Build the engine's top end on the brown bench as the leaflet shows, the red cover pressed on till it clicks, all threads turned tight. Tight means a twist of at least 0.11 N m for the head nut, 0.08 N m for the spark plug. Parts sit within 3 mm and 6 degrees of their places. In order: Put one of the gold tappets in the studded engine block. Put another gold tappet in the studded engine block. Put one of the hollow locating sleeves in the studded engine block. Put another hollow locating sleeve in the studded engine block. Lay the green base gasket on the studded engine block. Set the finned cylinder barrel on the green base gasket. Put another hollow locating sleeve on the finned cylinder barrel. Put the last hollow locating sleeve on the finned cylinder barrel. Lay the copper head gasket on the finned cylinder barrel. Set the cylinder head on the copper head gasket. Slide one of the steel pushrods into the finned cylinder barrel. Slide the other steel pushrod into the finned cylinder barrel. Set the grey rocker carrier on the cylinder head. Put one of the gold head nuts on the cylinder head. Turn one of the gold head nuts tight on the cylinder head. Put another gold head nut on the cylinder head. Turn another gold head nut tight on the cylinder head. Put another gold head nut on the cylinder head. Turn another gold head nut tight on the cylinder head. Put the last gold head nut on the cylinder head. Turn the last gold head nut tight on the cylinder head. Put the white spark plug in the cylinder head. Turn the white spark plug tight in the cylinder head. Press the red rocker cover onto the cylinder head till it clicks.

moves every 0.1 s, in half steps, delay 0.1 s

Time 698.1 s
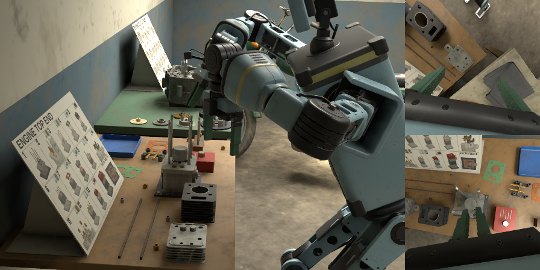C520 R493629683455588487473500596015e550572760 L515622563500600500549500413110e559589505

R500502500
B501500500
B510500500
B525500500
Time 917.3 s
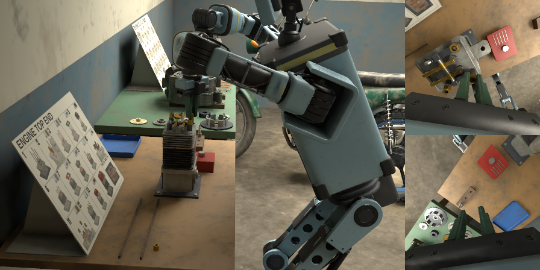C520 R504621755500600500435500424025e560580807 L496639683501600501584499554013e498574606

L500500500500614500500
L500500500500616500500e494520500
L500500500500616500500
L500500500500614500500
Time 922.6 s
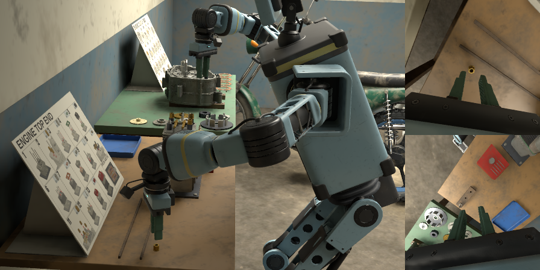C520 R504621755500600500435500424025e560580807 L476688569501600501468499595028e537606531

hold
hold
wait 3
L501500502
hold
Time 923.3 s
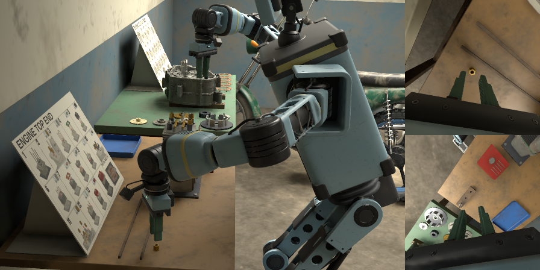C520 R504621755500600500435500424025e560580807 L476688569500600501468499595028e537606531

hold
hold
L502520499498494501500
L502538499498488501500
L502540499
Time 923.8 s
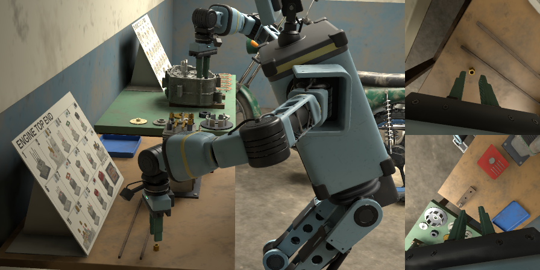C520 R504621755500600500435500424025e560580807 L476691569500600500465500594028e536607532

L500534500
L500520500
hold
hold
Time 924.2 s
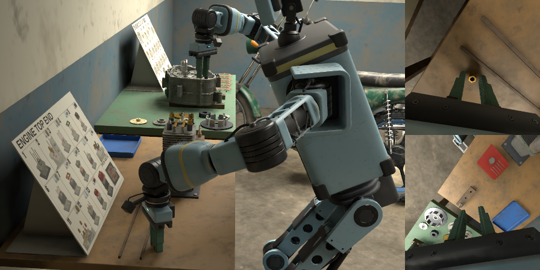C520 R504621755500600500435500424025e560580807 L476697569500600500463500593028e535609533

L500500500500500500472
hold
hold
hold
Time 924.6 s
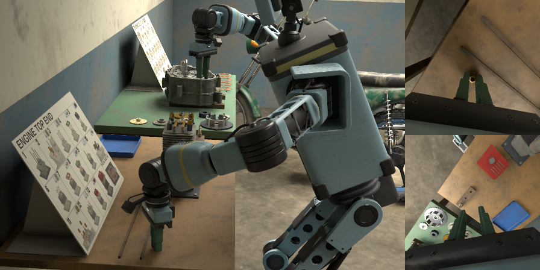C520 R504621755500600500435500424025e560580807 L476697569500600500463500593013e535609533

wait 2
L501476525500496500500
L501450555500494500500
L502438578500494500500e475476514
L503438593500492500500
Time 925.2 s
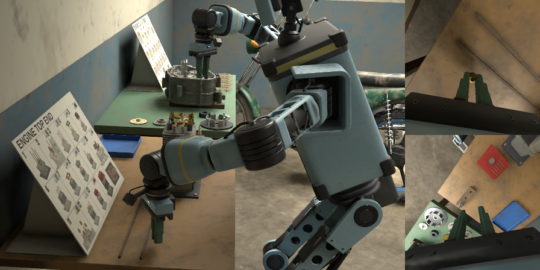C520 R504621755500600500435500424025e560580807 L476690577500600500460500592013e532606534

L504436601500490500500
L505436600501490497500
L505436599501490497500
L504438601500492500500e447474547
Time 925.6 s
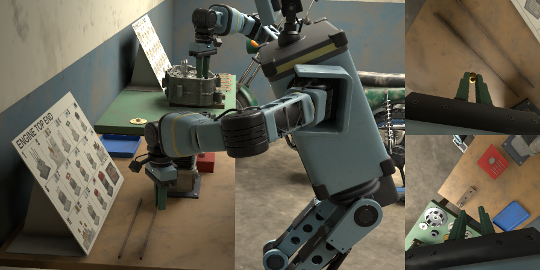C520 R504621755500600500435500424025e560580807 L477675599500600500454500589013e522602542

L504436601500492500500e444470557
L504436601500490500500e448470560
L504436601502490499500e450470566
L505438599502492499500e452470571
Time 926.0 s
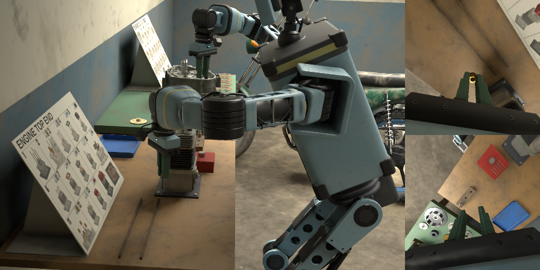C520 R504621755500600500435500424025e560579807 L478661622500600500447500585013e510595555

L503438599500492500500e456466576
L504436601500490500500
L504434601502490499500
L505440599500490500500
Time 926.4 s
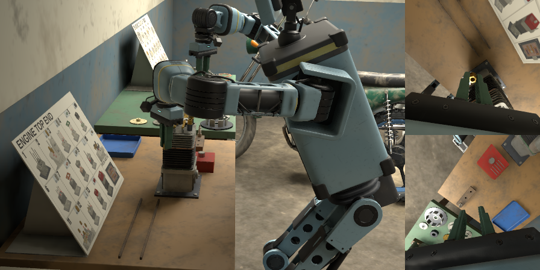C520 R504621755500600500435500424025e560579807 L478647644500600500441500581013e501588573

L503436599500492500500
L504442597500492500500
L504472573500494500500
L502500546503496501500
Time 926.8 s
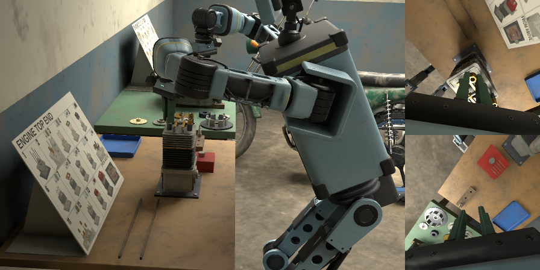C520 R504621755500600500435500424025e560579807 L479634665501600500436500577013e497582592

L500508522
hold
L500502500500500500500
hold
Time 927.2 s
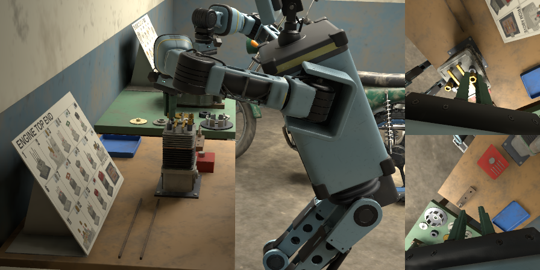C520 R504621755500600500435500424025e560579807 L479635669500600501435499576013e497582594

hold
hold
L502502499
L502504499
L500508500
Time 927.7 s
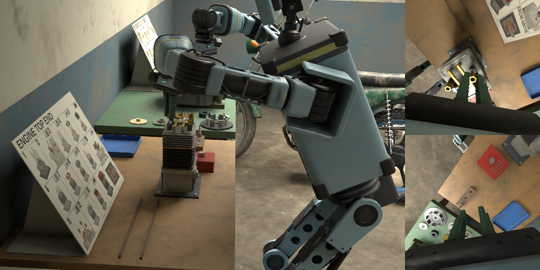C520 R504621755500600500435500424025e560579807 L479636669500600501435499576013e497582594

L499512498
L500512500
L500510500
L500508500
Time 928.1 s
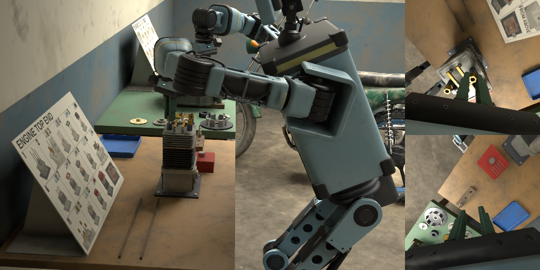C520 R504621755500600500435500424025e560579807 L479638669500600501435499576013e496584594

hold
hold
L500502500500548500500
L500502500500598500500e498508501
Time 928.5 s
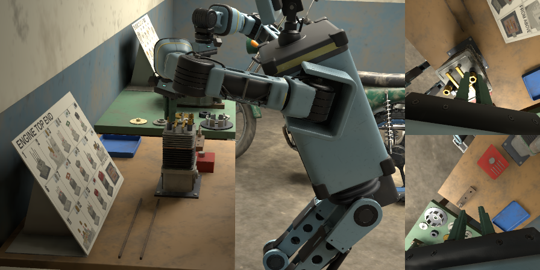C520 R504621755500600500435500424025e560579807 L479639669500600501447499585013e496584594

L500502500500614500500
L500502500500616500500
L500502500500618500500
L500502500500616500500
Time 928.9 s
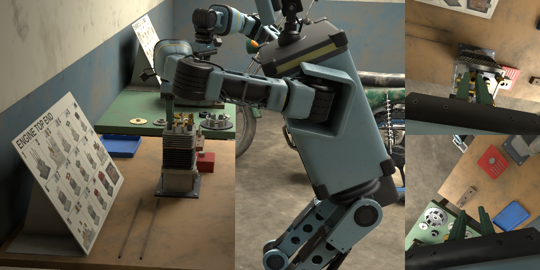C520 R504621755500600500435500424025e560580807 L479639669500600500531499595013e496587594

L500502500500616500500e499506498
L500502500500616500500
L500502500500616500500
L501502502500616500500
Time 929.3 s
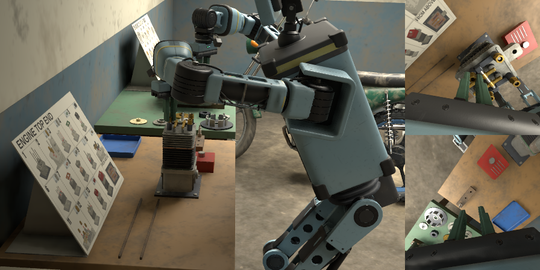C520 R504621755500600500435500424025e560580807 L479639669500600500593500536013e495589594

L501502502500616500500
L501502502500616500500
L501502502500616500500e499506503
L501502502502616499500
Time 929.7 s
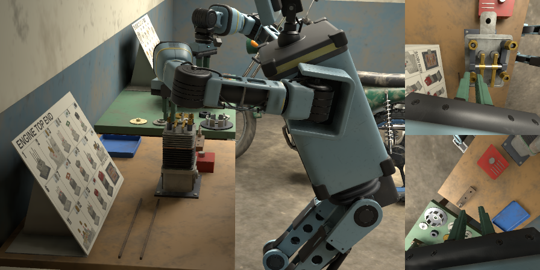C520 R504621755500600500435500424025e560580807 L479639669500600500587500450013e495591594

L503502501502616499500
L503502501500616500500
L503502501500616500500
L503502501499616498500e500504500
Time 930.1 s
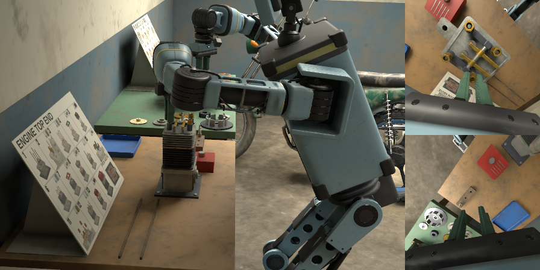C520 R504621755500600500435500424025e560580807 L478639669500600501517501401013e495593594

L503502501499614498500
L503502501500616500500
L503502501500616500500
L502502499499608498500
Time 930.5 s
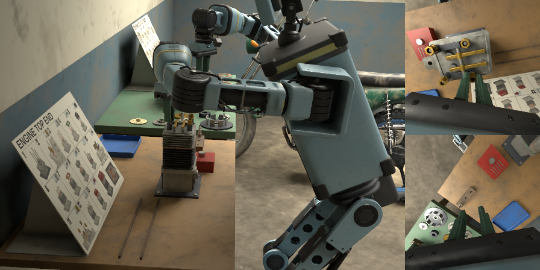C520 R504621755500600500435500424025e560580807 L478639669500600501434501425013e495594594

L502502499500566500500
L502502499500522500500
hold
hold
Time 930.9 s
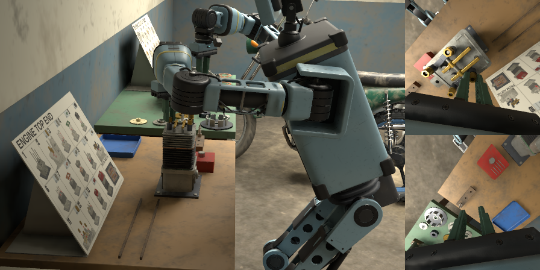C520 R504621755500600500435500424025e560580807 L479639669500600501415500447013e495595594

L502502499499500498512
hold
hold
hold
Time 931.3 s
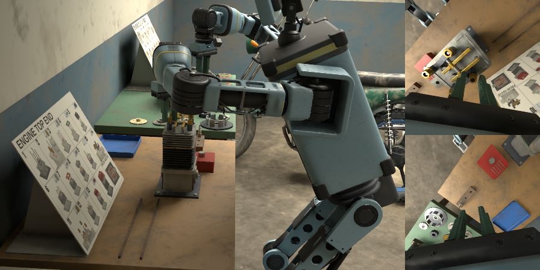C520 R504621755500600500435500424025e560580807 L479639669501600501415501448025e495595594

L500500500500490500500
L500500500500450500500
L500500500500408500500e501488497
L500500500500390500500
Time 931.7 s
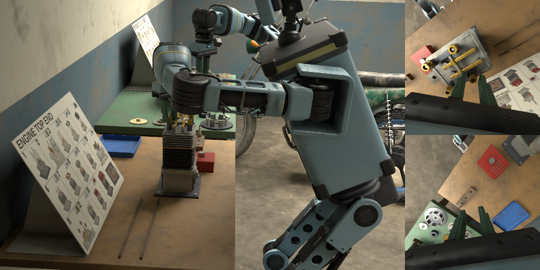C520 R504621755500600500435500424025e560580807 L479639669501600501440501420025e495594594

L500498500498388501500
L500500500500386500500
L500500500500386500500
L499500498500386500500
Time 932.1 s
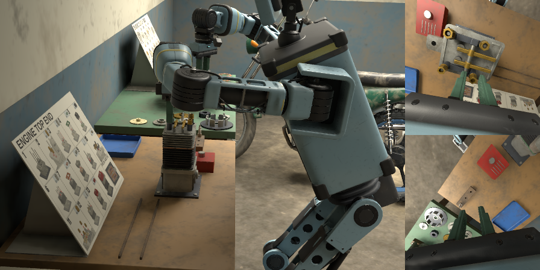C520 R504621755500600500435500424025e560580807 L479639669500600501522500402025e495593594

L500498500500386500500
L500500500500386500500
L500500500500386500500e502484499
L500500500500386500500
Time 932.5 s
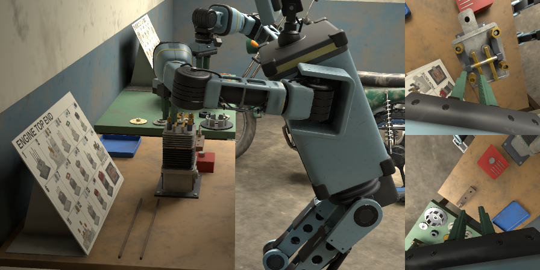C520 R504621755500600500435500424025e560580807 L479639669500600500589500454025e495591594

L500498500500386500500
L500500500500386500500
L498498501500386500500
L500498500500386500500
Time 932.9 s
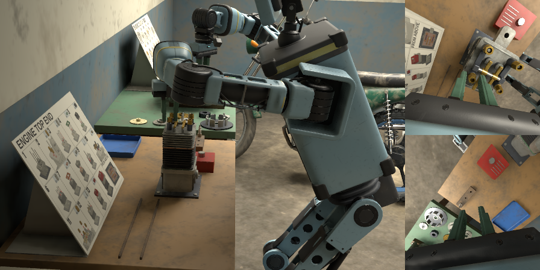C520 R504621755500600500435500424025e560580807 L479639669500600501592499539025e495589594

L500500500500386500500
L500500500500386500500
L500500500500386500500
L500500500500386500500e503484501
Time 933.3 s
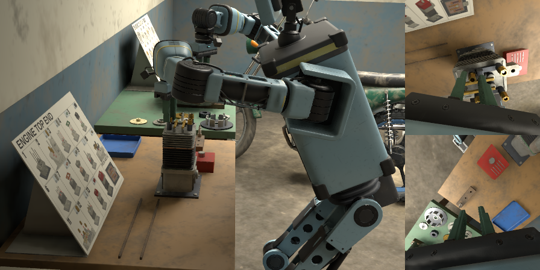C520 R504621755500600500435500424025e560580807 L479639669500600501529499596025e496587594

L500500500500388500500
L500498500500388500500
L500500500500386500500
L500500500500386500500
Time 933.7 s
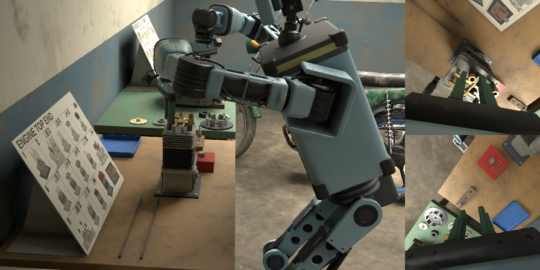C520 R504621755500600500435500424025e560579807 L479638669500600501446499584025e496584594

L500500500500394500500e503482501
L500498500500434500500
hold
hold
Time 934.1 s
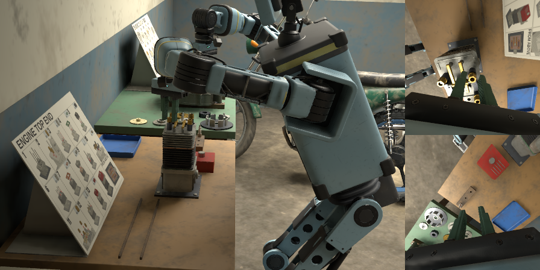C520 R504621755500600500435500424025e560580807 L479638669500600501412499547025e497582594

L500500500499500498500
hold
L501500502500500500500
L500500500500500500475
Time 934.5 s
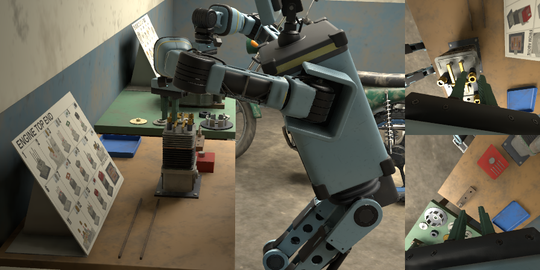C520 R504621755500600500435500424025e560580807 L479638669500600500412500547025e497582594

hold
hold
hold
L500502500500508500500
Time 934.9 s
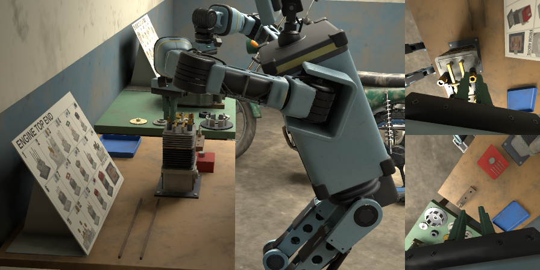C520 R504621755500600500435500424025e560580807 L479638669501600500412500547013e497582594

L500502500500548500500
L500502500500592500500
L500502500500610500500
L500502500500614500500
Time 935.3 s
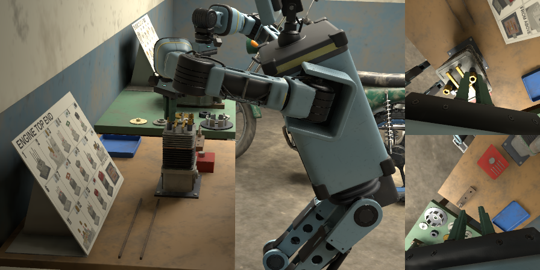C520 R504621755500600500435500424025e560580807 L479638669500600500452500588013e496584594

L500502500500614500500
L500502500500614500500e499506498
L498502501500614500500
L498502501500614500500
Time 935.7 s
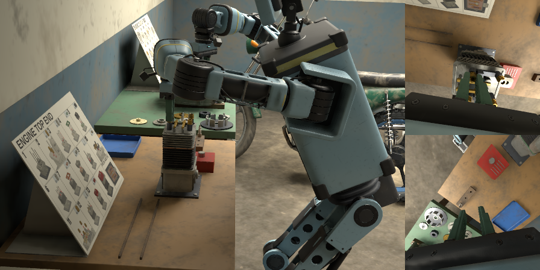C520 R504621755500600500435500424025e560579807 L479638669500600500536500593013e496586594

L499500503502614499500
L501500502502614499500
L501500502500614500500
L501500502500614500500
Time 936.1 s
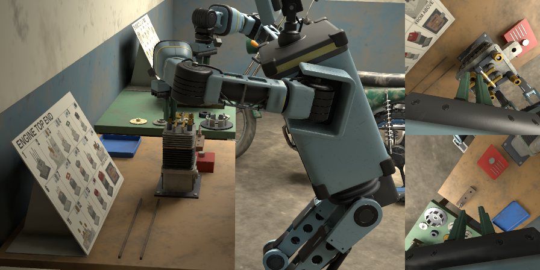C520 R504621755500600500435500424025e560579807 L479638669500600500595500532013e495589594

L501500502502614499500e499506498
L501500502502614499500
L501500502500614500500
L501500502500614500500
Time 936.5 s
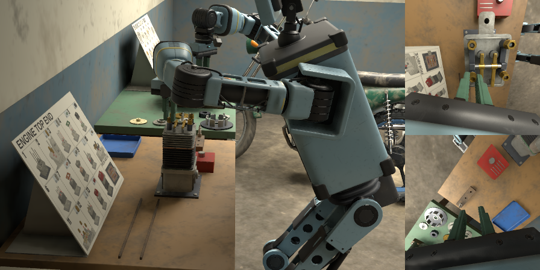C520 R504621755500600500435500424025e560580807 L479638669500600500586500448013e495591594

L501500502500614500500
L501500502500614500500
L503500501499614498500e500502500
L503500501499614498500
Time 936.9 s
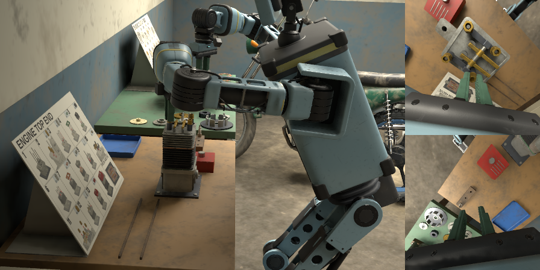C520 R504621755500600500435500424025e560580807 L479638669500600500516500401013e495593594

L503500501500614500500
L503500501500614500500
L503500501499614498500
L502500499499606498500
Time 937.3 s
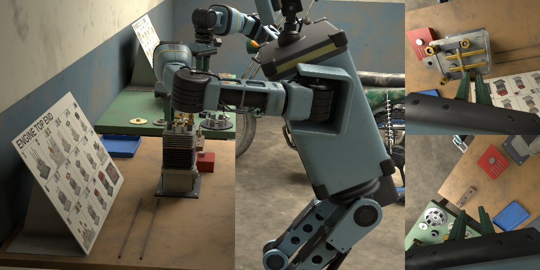C520 R504621755500600500435500424025e560580807 L479638669500600501434500424013e495594594

L502500499500566500500
hold
hold
hold
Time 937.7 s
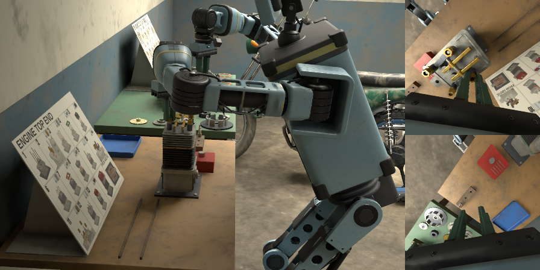C520 R504621755500600500435500424025e560580807 L479638669500600501415500447013e495595594

L502500499500500500512
hold
hold
hold
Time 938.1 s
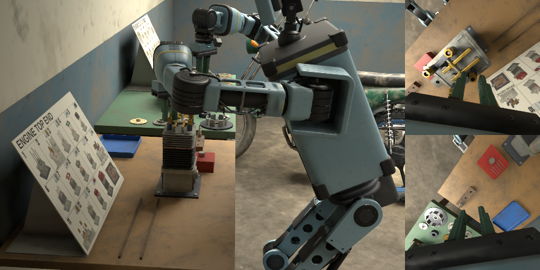C520 R504621755500600500435500424025e560580807 L479638669500600501415500447025e495595594

L498500501499474498500
L500500500499428498500e501488502
L500500500500396500500
L500500500501386502500
